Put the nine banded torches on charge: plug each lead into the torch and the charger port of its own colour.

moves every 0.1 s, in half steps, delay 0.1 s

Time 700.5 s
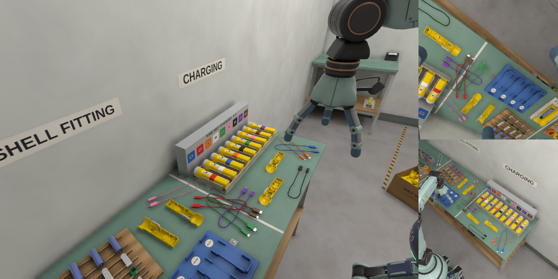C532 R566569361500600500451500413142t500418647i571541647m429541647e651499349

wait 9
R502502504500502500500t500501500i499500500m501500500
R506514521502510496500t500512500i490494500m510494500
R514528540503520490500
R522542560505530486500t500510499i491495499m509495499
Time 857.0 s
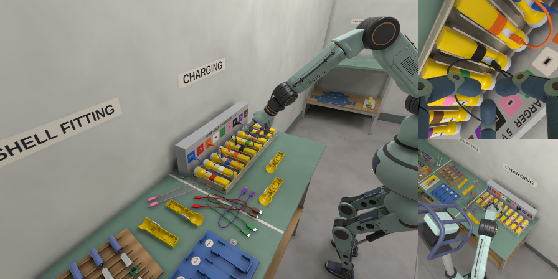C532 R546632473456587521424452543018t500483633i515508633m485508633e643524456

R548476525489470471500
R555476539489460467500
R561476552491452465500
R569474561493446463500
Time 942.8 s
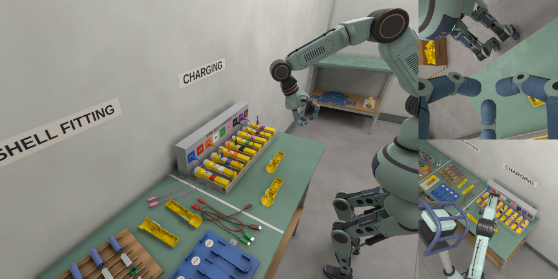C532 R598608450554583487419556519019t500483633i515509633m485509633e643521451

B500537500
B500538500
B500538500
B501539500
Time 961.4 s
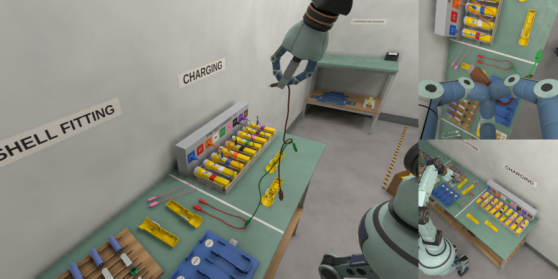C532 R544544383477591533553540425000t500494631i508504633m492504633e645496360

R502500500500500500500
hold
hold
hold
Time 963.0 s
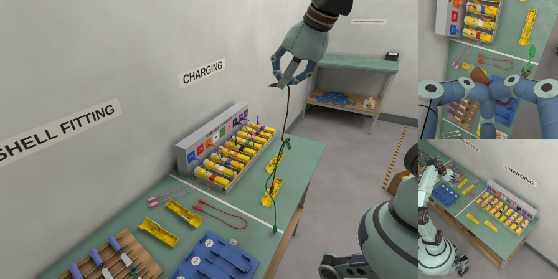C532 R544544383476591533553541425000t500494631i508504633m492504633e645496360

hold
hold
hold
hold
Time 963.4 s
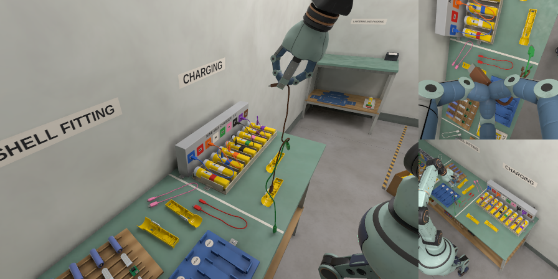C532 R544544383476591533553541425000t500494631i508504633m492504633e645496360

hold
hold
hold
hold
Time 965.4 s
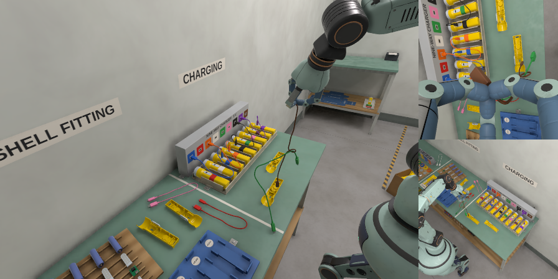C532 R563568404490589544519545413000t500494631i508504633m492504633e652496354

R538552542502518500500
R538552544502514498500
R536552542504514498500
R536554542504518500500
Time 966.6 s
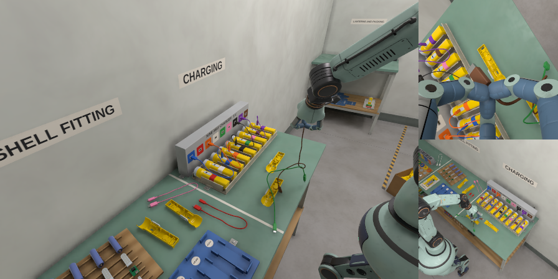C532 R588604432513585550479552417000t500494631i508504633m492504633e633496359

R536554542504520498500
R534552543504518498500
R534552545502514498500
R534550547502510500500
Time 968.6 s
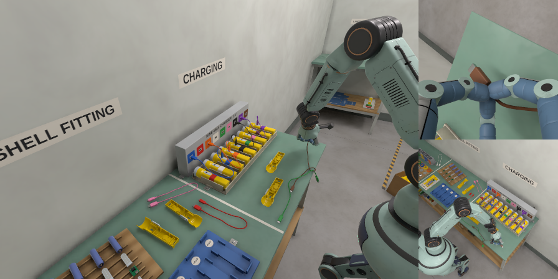C532 R621651480537583542445556438000t500494631i508504633m492503633e611524412

hold
hold
hold
hold
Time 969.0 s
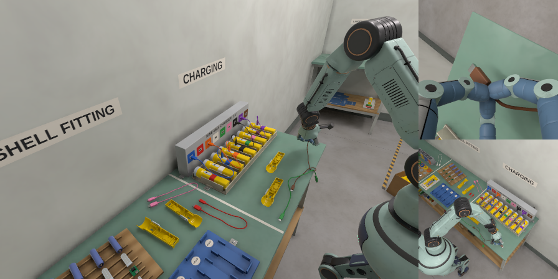C532 R622651480537583542445556438000t500494631i508504633m492503633e611524412

hold
hold
hold
hold
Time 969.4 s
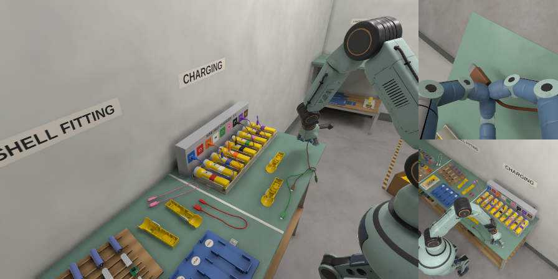C532 R622651480537583542445556438000t500494631i508504633m492503633e611524412

hold
hold
hold
R493502505
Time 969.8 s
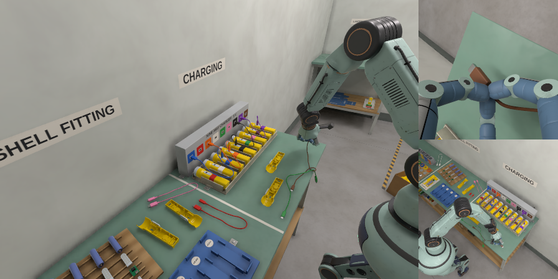C532 R622651480537583542445556438000t500494631i508504633m492503633e611524412

R485502513
R478504518500498500500
R474506524500494500500
R471506527500492500500
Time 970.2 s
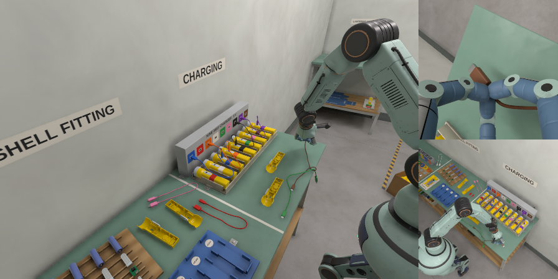C532 R619652483536583542445556438000t500494631i508504633m492504633e609525413

R469504529500492500500
R471506531500494500500
R475506534500494500500
R482506538
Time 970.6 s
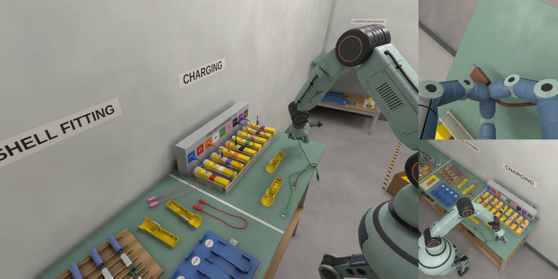C532 R611653490534583544449556434000t500494631i508504633m492504633e607530416

R488506541502498500500
R496508542
R500506542
R504506539
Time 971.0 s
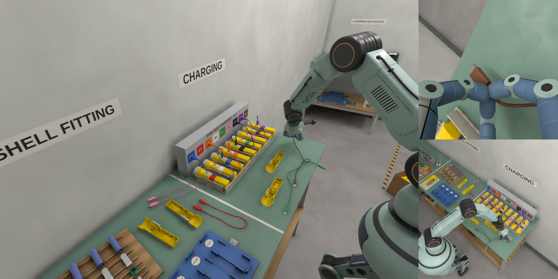C532 R609655499534583545450556434000t500494631i508504633m492504633e607535421

R507506535
R509504531
R508502525
R504502516
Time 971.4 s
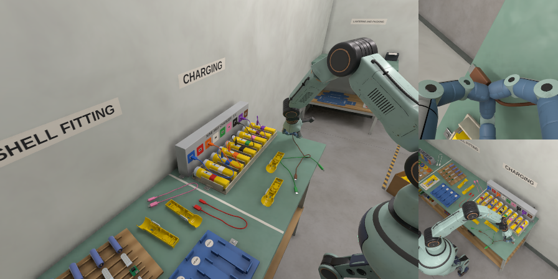C532 R610656506534583545450556434000t500494631i508504633m492504633e607538423

R501502510
hold
R500500502
hold
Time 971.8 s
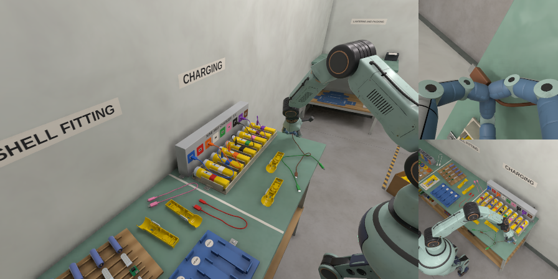C532 R611656508533583545450556434000t500494631i508504633m492504633e608540425

hold
hold
hold
R498506500500494498500
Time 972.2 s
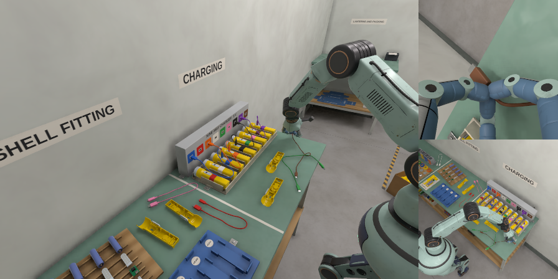C532 R611656508533583545450556434000t500494631i508504633m492504633e608540425

R496514500502488498500
R494520499504480498500
R492524499504474496500
R492522499504474496500
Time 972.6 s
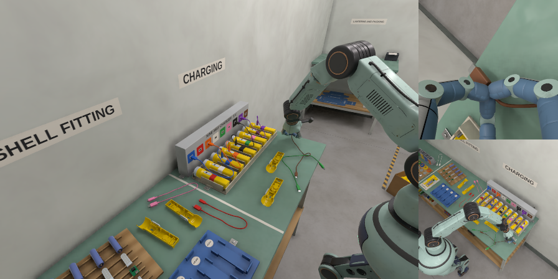C532 R610659509529581550459558430000t500494631i508504633m492504633e608541425

R492520499504478498500
R494516499504482500500
R496512500504486500500
R496510500502490498500
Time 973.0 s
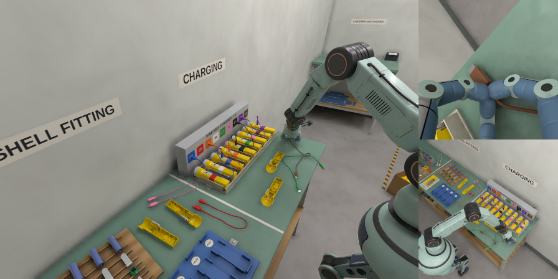C532 R608663509522580556470561426000t500494631i508504633m492503633e608542426

R496508500500494500500
R498504500500496500500
hold
hold
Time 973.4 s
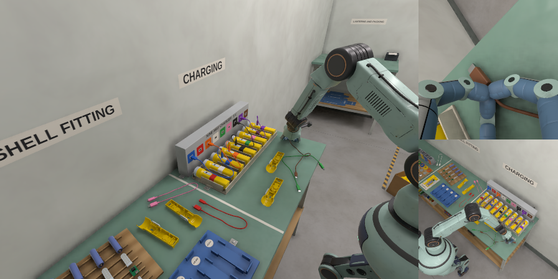C532 R607665509520579558475561425000t500494631i508504633m492504633e608543426

Ri486493489
Rt500504496i491496492m510495492
Rt500495500i500501497m500501497
Rt500489501i506505499m493505499
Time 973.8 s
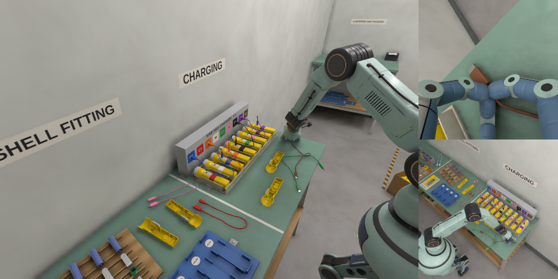C532 R607665509520579558475561425000t500493631i508503633m492503633e608543426

Rt500490502i507506500m492506500
Ri507505502
Ri503502501m497502501
hold
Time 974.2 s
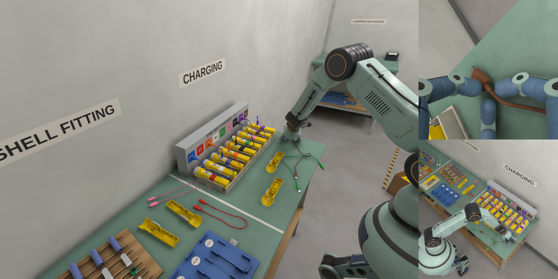C532 R608665509520579558475561425019t500483633i515509632m485509632e608543426

R500498500
R500480500
R500462498500502500500
R501454490498504502500
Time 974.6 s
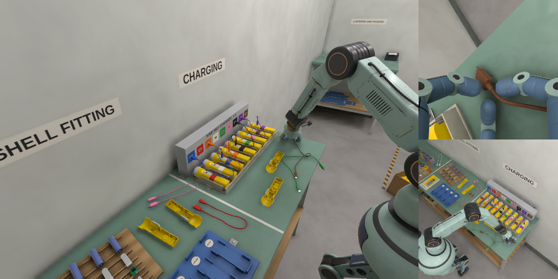C532 R607662509520579558475561425019t500483633i515509632m485509632e608541426

R504458482494506501500
R506470480490512503500
R504480480485518507500
R504484476483524508500
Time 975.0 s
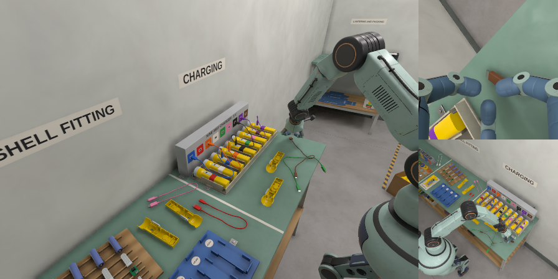C532 R608654505522583552468556424019t500483633i515509632m485509632e610534421

R505486468481532510500
R508486461479544512500
R508484455481552514500
R507482450485558515500
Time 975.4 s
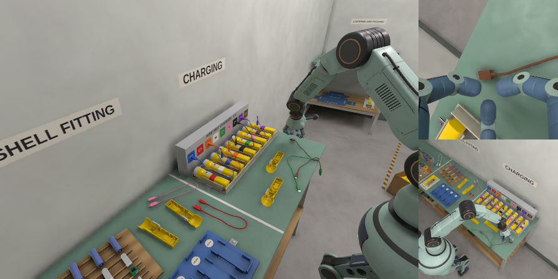C532 R610650495527592530438540432019t500483633i515509632m485509632e611530418

R507482450489562511500
R507482452493564507500
R507482452495566506500
R507482450498564500500
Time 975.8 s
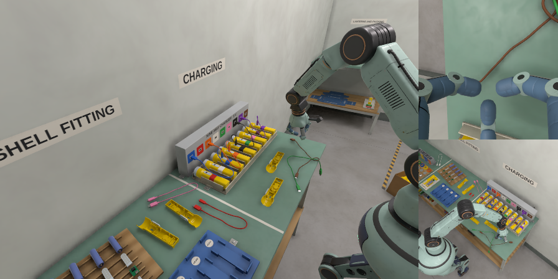C532 R612646484530595511411532467019t500483633i515509632m485509632e612527416

R507482448500562496500
R507482450501558492500
R507482452499552490500
R504482458497544490500
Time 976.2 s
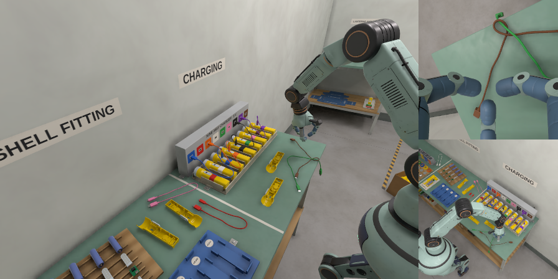C532 R613643474536593499407536504019t500483633i515509632m485509632e611525414

R504484462497534490500
R503490470497524492500
R502494480497514494500
R501496490498506496500
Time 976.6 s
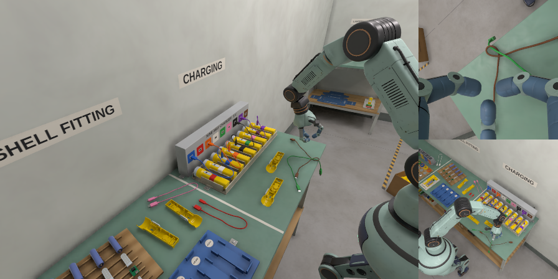C532 R614639466541591488413542525019t500483633i515509632m485509632e610524412

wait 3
R500500500
hold
R498500498 B500499500
R496500496 B500498500
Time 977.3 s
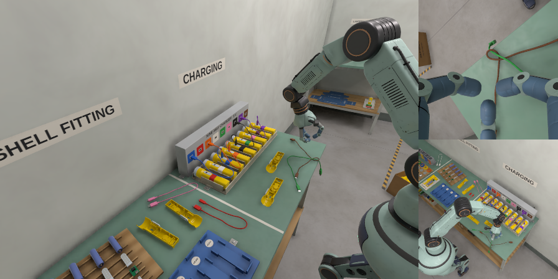C532 R614639465542590487414544526019t500483633i515509632m485509632e610524412

R496500496 B500497500
R496500496 B500497500
R494500495 B500496500
R495500493 B500496500
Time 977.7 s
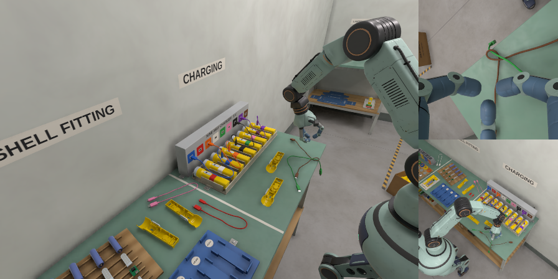C532 R614639465542590488414544526019t500483633i515509632m485509632e610524413

R495500491 B500495500
R493500491 B500494500
R491500491 B500493500
R491500489 B500493500
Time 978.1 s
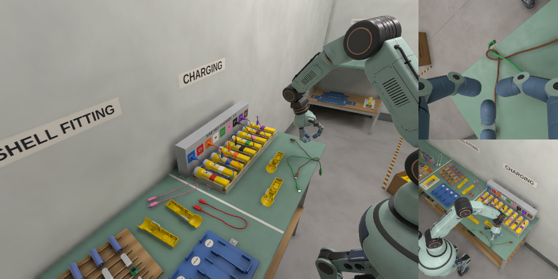C532 R614639465542590488414544526019t500483633i515509632m485509632e611523413

R491500487 B500493500
R491500487 B499492500
R489500487 B499491500
R489500485 B500491500
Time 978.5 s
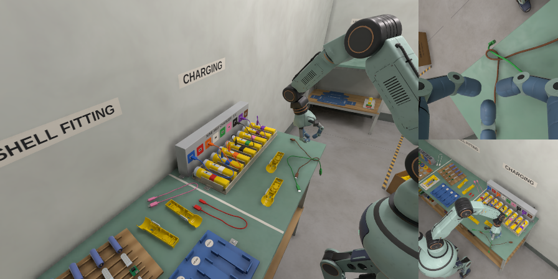C532 R614639465542590488414544526019t500483633i515509632m485509632e612523415

R487500485 B500491500
R485500485 B500490500
R488500483 B500489500
R488500483 B500488500
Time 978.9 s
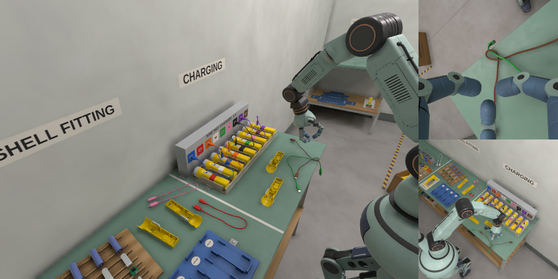C532 R614639465542590488414544526019t500483633i515509632m485509632e614522416

R486500483 B500488500
R486500483 B500488500
R484500480 B499488500
R482500478 B499487500
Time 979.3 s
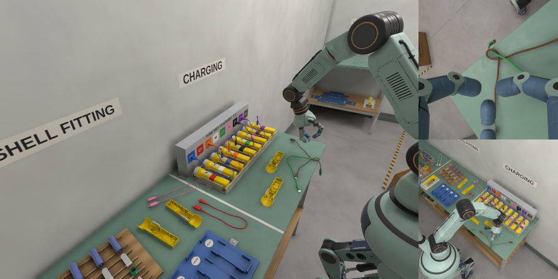C532 R614639465542590488414544526019t500483633i515509632m485509632e616521418

R484500478 B500486500
R484502478 B500486500
R482502478 B500486500
R482500478 B500486500
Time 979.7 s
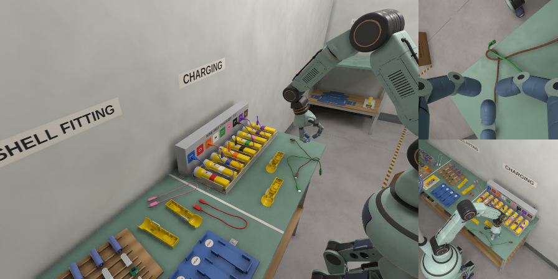C532 R614639465542590488414544526019t500483633i515509632m485509632e618520421

R480498476 B500485501
R482500476 B499484501
R480500476 B499484500
R482500476 B500484500
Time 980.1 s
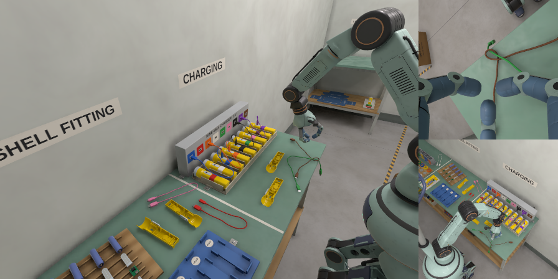C532 R614639465542590488414544526019t500483633i515509632m485509632e621519424

R480500474 B500484500
R478500474 B500484500
R480500474 B500484500
R480500474 B499483500
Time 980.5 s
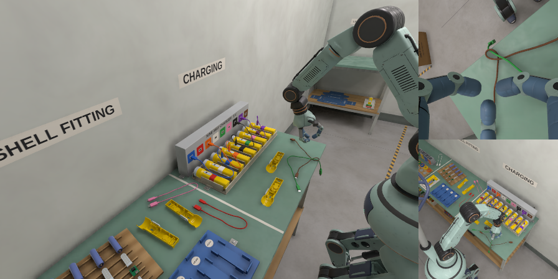C532 R614639465542590488414544526019t500483633i515509632m485509632e623518427

R478500474 B499483500
R478500474 B500483500
R479500472 B500483500
R479502472 B500483500
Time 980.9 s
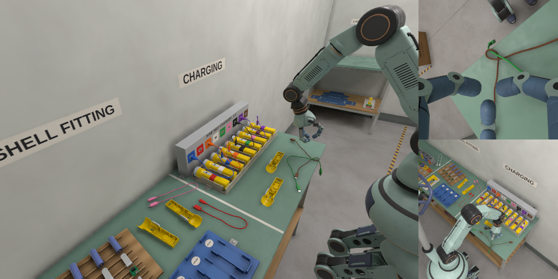C532 R614639465542590488414544526019t500483633i515509632m485509632e625517429

R480500474 B499483500
R478500474 B499482500
R479500472 B500482500
R479500472 B500483500
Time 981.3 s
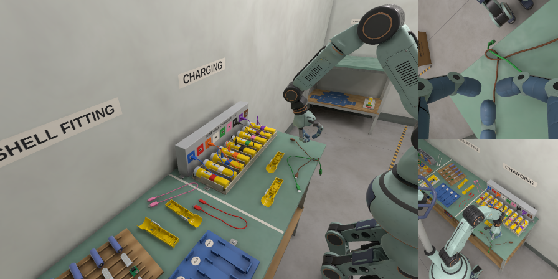C532 R614639465542590488414544526019t500483633i515509632m485509632e628517433

R478500474 B500483500
R479500472 B500483500
R480500474 B499483500
R480500474 B499483500
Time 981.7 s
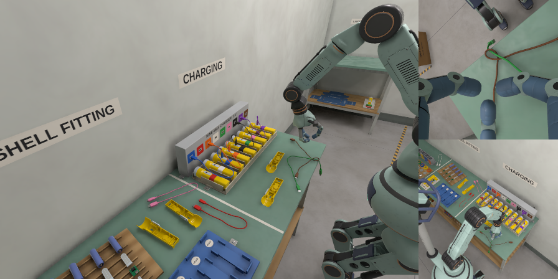C532 R614639465542590488414544526019t500483633i515509632m485509632e631517436

R479500472 B500483500
R478500474 B500483500
R478500474 B500483500
R480500474 B500484500
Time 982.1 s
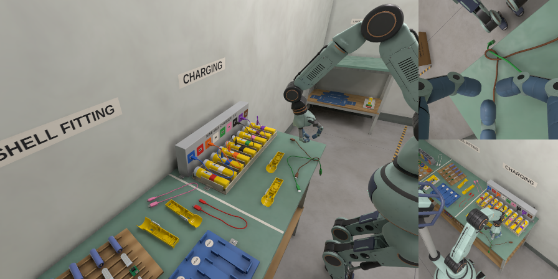C532 R614639465542590488414544526019t500483633i515509632m485509632e634517441

R480500474 B499484501
R480500476 B499484501
R482500476 B500484500
R482500476 B500485500
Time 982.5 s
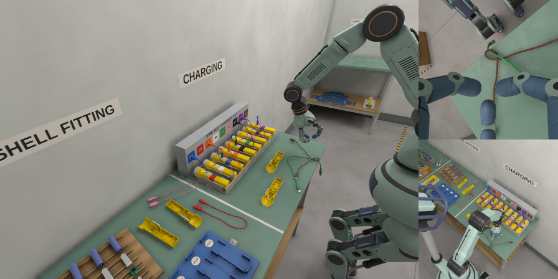C532 R614639465542590488414544525019t500483633i515509632m485509632e636517443

R480500476 B500485500
R482500476 B500485500
R482500476 B499486500
R484500478 B499486500
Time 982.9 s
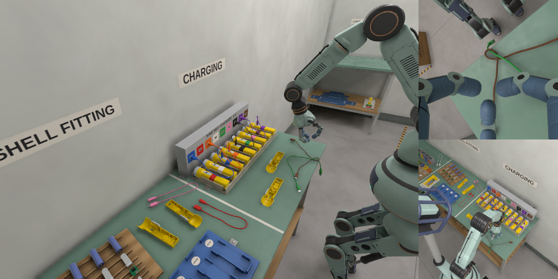C532 R614639465542590488414544526019t500483633i515509632m485509632e639518447

R484500478 B500486500
R484500480 B500487500
R484502480 B500487500
R484500478 B500488500
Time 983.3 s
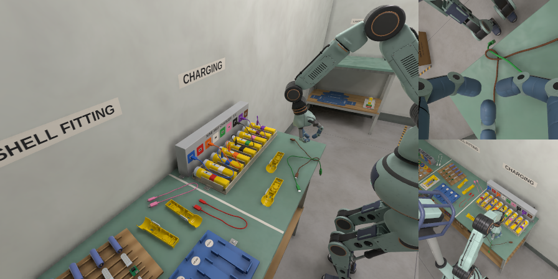C532 R614639465542590488414544526019t500483633i515509632m485509632e640518449

R486500481 B500488500
R485500485 B499489500
R487500485 B499489500
R490500483 B500490500
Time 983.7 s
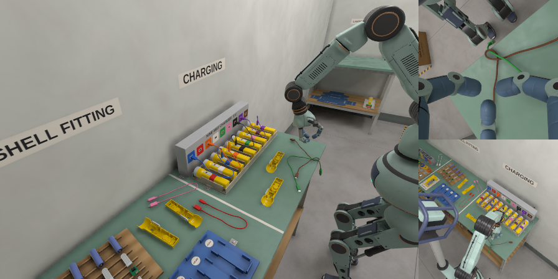C532 R614639465542590488414544525019t500483633i515509632m485509632e642518451

R490500483 B500490500
R487500485 B500491500
R489500487 B500491500
R489500487 B500492500
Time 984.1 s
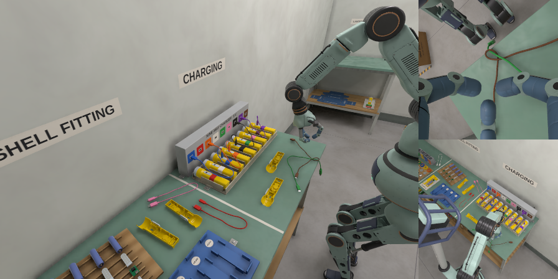C532 R614639465542590488414544525019t500483633i515509632m485509632e643519453

R491500489 B500493500
R491500489 B500493500
R491500489 B500493500
R495500491 B500494500
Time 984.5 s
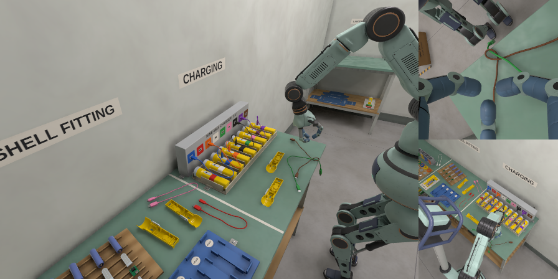C532 R614639465542590488414544526019t500483633i515509632m485509632e644519455

R495500493 B500495500
R495500491 B500496500
R495500493 B500496500
R496500496 B500497500
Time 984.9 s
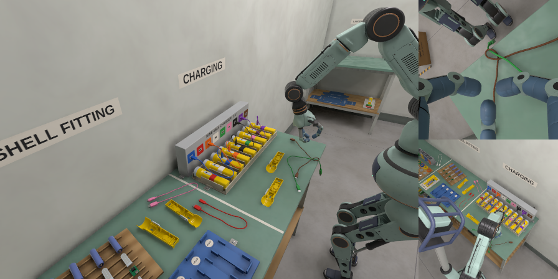C532 R614639465542590488414544526019t500483633i515509632m485509632e645520456

R496500496 B499497500
hold
R498500498
B500499500
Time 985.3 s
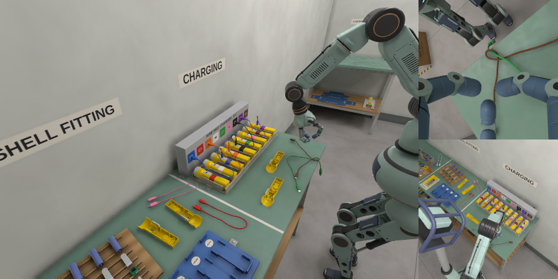C532 R614639465542590488414544525019t500483633i515509632m485509632e645520456

hold
hold
hold
hold
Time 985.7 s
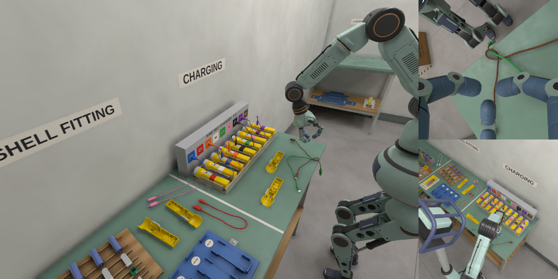C532 R614639465542590488414544525019t500483633i515509632m485509632e645520457

R508514499500508500500
R516530498500520502500
R523544494502532504500
R527552495503544506500
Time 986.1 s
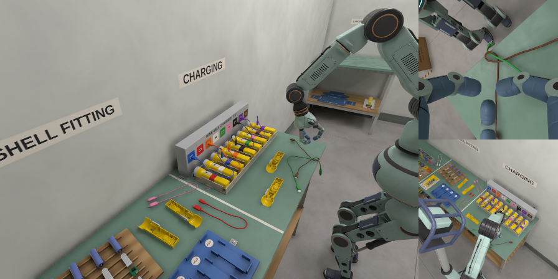C532 R616642465541590485416544532019t500483633i515509632m485509632e645521458

R527552495503548506500
R525548494502546504500
R523542494502538504500
R518536496504530504500
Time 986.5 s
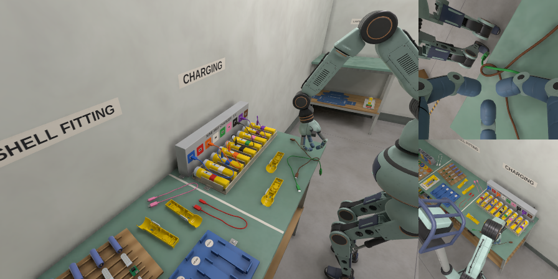C532 R621654463531592474430540559019t500483633i515509632m485509632e645523462

R514528497502520502500
R508518499500510502500
R504508500500504500500
hold
